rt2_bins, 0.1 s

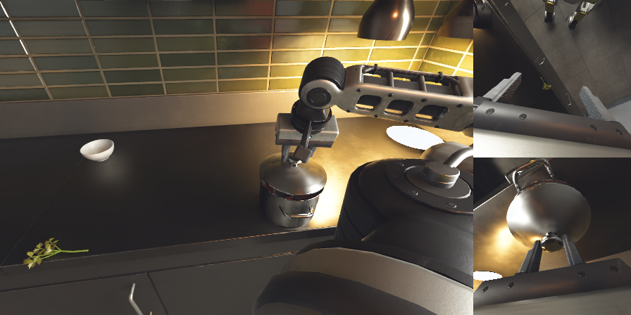R 232 -482 173, 20 -32 -93, 85 53 0, 40. L 340 -33 454, 0 0 -100, 0 100 0, 110. Camera 93 -70 465, 49 -65 -58, -80 -61 0

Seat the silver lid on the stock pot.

0 128 128 126 128 128 128 254 128 128 128 128 128 128 0
